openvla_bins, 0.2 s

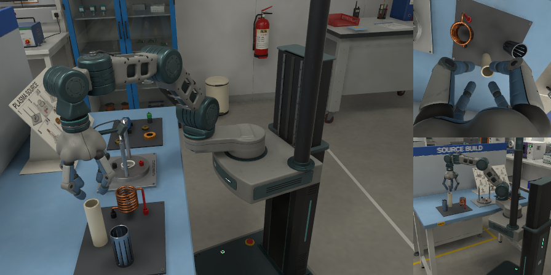R -284 117 840, 3 88 48, -39 45 -80, 49, tips 0 -34 157, 34 0 157, 0 34 157, -34 0 157. Base. Camera 1552, -3 -88 -47

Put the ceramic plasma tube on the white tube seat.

127 140 123 128 129 128 79 128 128 128 128 128 128 128 128 128 128 128 128 128 128 128
